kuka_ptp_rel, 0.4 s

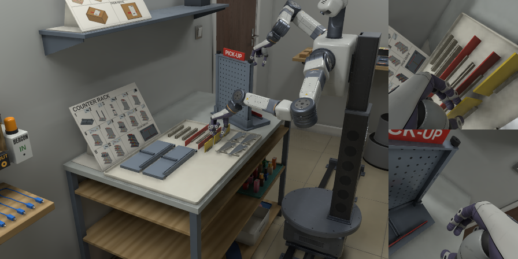R joints 122 14 -94 119 84 -90 108, 417 33 296, 0 0 -100, 100 -7 0, 32, tips 15 23 124, 23 71 125, 6 70 125, -10 40 66, -21 39 60. L joints -22 69 11 118 39 -60 23, 453 476 43, 0 26 -97, -100 2 0, 16, tips 15 -31 124, 24 -62 126, 6 -62 125, -10 -40 66, -21 -39 60. Torso joints 666. Base. Camera -249 1969 791, 45 -80 -40, -88 -48 -2

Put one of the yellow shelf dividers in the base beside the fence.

R: GRIP(32.3)
L: GRIP(0.8)
L: SET_thumb({thumb_x -0.1, thumb_y -7.4, thumb_z 0.1})
L: SET_index({index_x 0.1, index_y 10.2, index_z 0.2})
L: SET_middle({middle_x 0.0, middle_y 8.7, middle_z 0.1})
